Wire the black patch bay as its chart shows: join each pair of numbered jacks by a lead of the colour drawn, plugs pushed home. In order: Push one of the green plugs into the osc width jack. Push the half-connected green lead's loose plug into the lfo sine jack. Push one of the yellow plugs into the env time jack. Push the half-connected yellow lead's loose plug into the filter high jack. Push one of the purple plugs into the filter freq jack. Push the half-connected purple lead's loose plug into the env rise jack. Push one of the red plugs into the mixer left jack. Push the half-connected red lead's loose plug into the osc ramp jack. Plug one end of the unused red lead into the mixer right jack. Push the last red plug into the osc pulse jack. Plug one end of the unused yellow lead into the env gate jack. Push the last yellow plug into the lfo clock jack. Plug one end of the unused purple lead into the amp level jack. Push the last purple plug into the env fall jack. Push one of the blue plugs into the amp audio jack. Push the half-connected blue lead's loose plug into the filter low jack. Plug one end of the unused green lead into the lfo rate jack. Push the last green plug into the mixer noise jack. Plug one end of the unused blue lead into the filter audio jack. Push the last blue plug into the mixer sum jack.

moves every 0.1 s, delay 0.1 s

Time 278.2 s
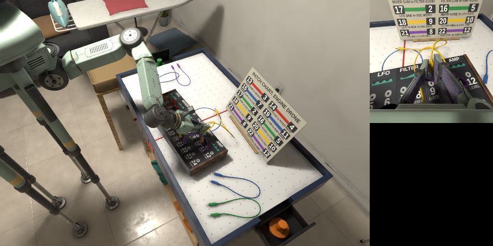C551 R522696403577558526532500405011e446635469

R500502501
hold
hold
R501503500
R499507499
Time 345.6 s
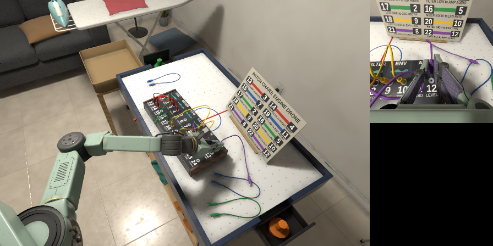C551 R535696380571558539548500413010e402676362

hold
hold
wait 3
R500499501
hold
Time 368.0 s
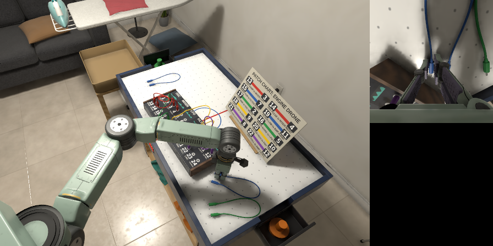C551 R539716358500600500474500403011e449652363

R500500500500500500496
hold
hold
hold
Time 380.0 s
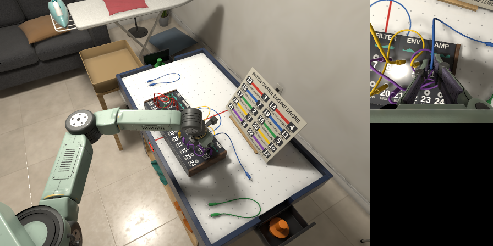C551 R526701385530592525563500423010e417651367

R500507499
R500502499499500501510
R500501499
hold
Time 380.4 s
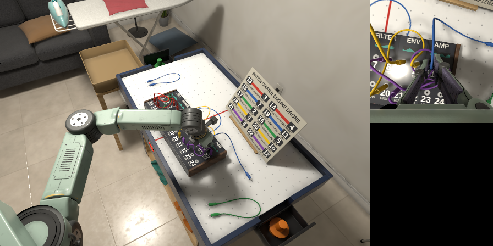C551 R525701385529592524563500423012e417651367

hold
hold
hold
R499496499
R498491498
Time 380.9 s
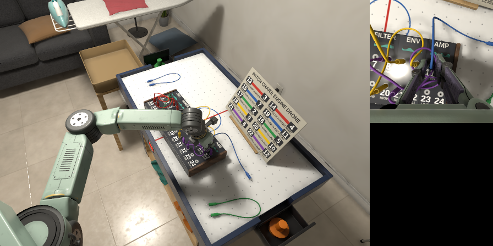C551 R525701385529593524563500423020e417651367

R496483496
R495474495499499500505
R494461496499498500500
R495451497498496500500
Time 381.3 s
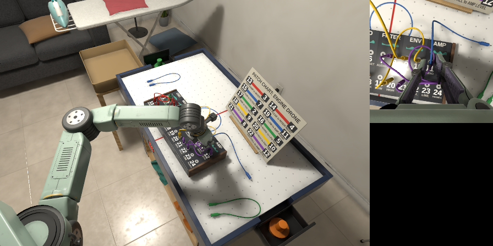C551 R524693383529593524564500423023e416647367

R498441498497494500500
R501439498496492500500
R510443495494487500500
R520452489491482501500
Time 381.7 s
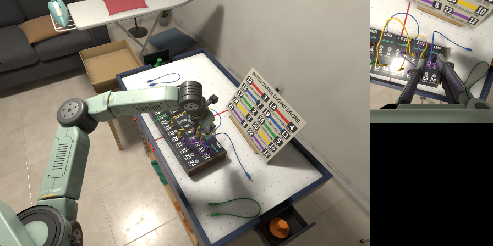C551 R523669382527594522571496430025e418636365

R533467482489474501500
R544481476488468502500
R553492471487463503500
R557499469487460503500
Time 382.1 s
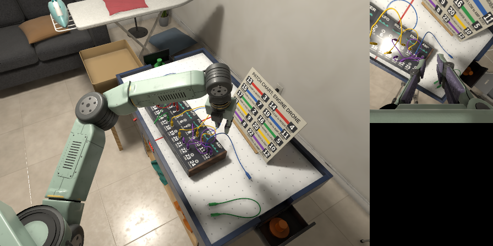C551 R538656374517597515593489464025e438625361

R556505469488460504500
R552512471490463504500
R541525478493469504500
R529539485495475504500
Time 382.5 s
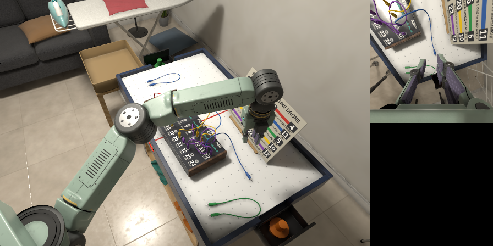C551 R561659362506600504598493519025e468623349

R516554494497483503500
R508565498498489501500
R503567501499492501500
R502562502499494501500
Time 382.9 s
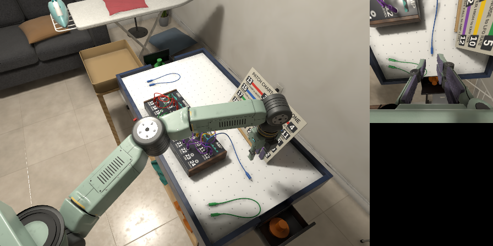C551 R567682359501600501591499541025e478633346

R502552501499496500500
R501540501500498500500
R500527501
R501515500
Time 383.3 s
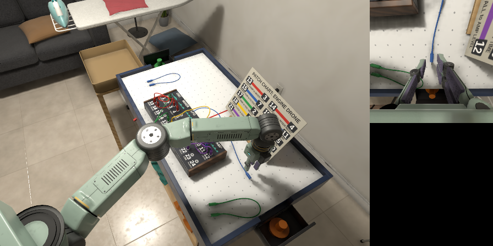C551 R567702359499600500589501546025e478643348

R500506500
hold
hold
hold
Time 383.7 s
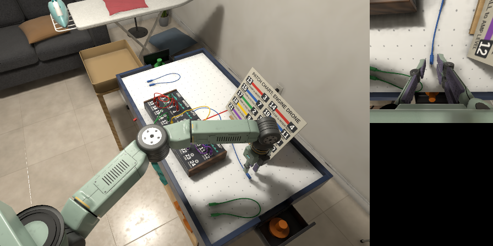C551 R567705359500600500589500546025e478645348

R500507500
R500515501500501500500
R501523501500502500500
R501524501500502499500
R500520500
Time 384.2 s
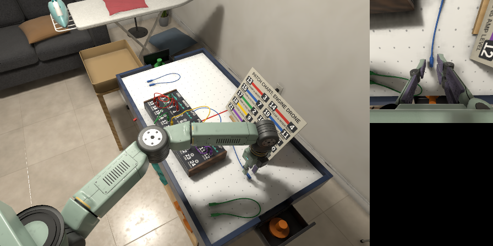C551 R568710360500600500589500545025e478648348

R500514500
R500507500
hold
hold
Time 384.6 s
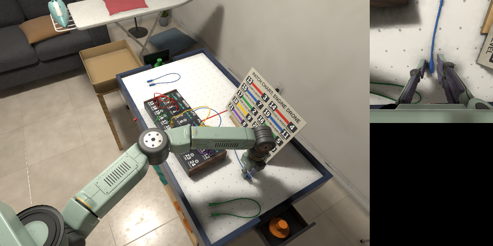C551 R568716360500600500590500544025e478651349

R500499500500500500482
hold
R500500500
hold
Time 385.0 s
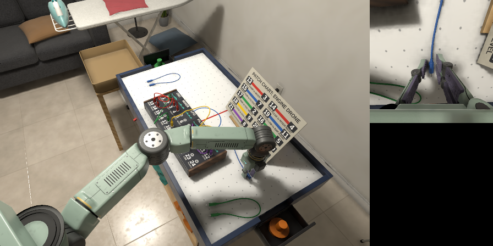C551 R568716360500600500590500544018e478651349

hold
hold
R500500500500500500496
R500500500500500500504
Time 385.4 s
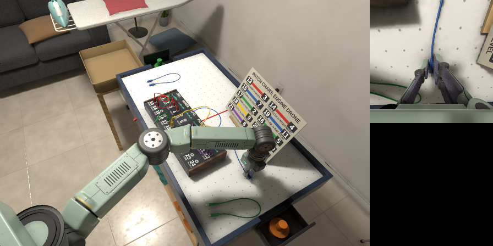C551 R568716360501600500590500544011e478651349

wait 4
R500492500
R500482500500501500500
R499466500501503498500
R499452500503506497500e490480505
R498438499506510494500e484471508
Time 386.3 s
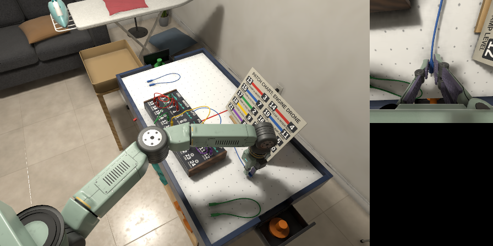C551 R568709360501600501591498542011e477648349

R498431498508514492500
R497429498510517491500
R497430499512519491500
R493438502513518492500
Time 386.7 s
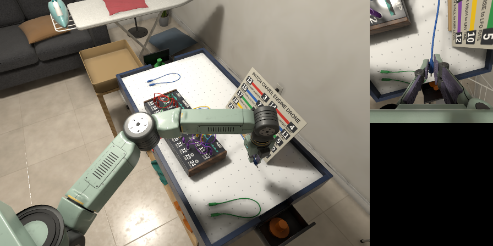C551 R567681359514599511596484524011e469634352

R487447506512518493500
R475461515512518494500
R464476524512517496500
R454490533512517497500
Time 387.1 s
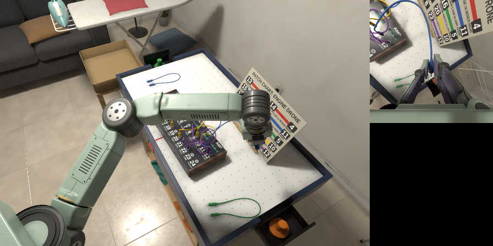C551 R561659362528593523596472494011e456622356

R447497539512517498500
R441500543513518499500e428513515
R442501542513517500500
R441502542514517500500
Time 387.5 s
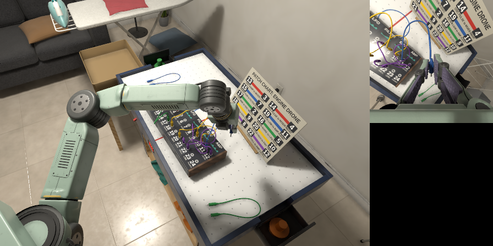C551 R540656377539587531590473465011e428624362

R442501541514516500500
R442500541515516501500
R443502541515516501500
R449510537515514500500
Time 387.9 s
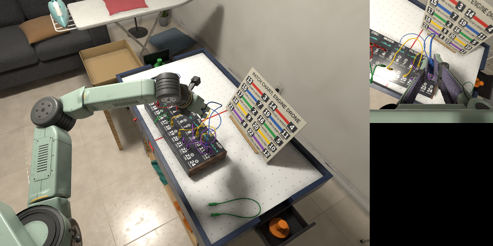C551 R515656394547579538578483440011e399631362

R456520533514512499500
R471535524513508498500
R482548517512506496500
R494557508509503495500
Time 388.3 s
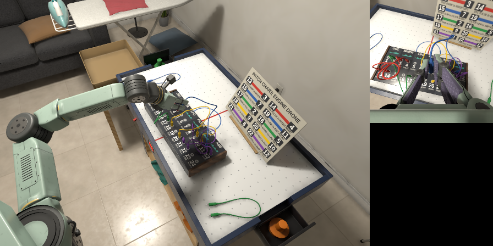C551 R498662406554572544567494426011e379645356

R500562504507502495500
R503556501505501495500
R502543501504500497500
R501528501502500499500
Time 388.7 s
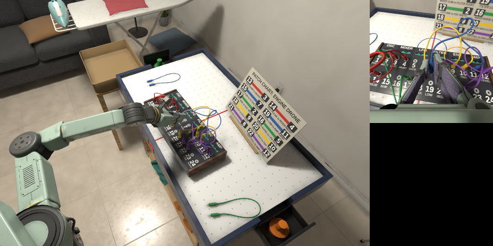C551 R496688410562561550564499423011e373665351

R501517501
R500508501
hold
hold
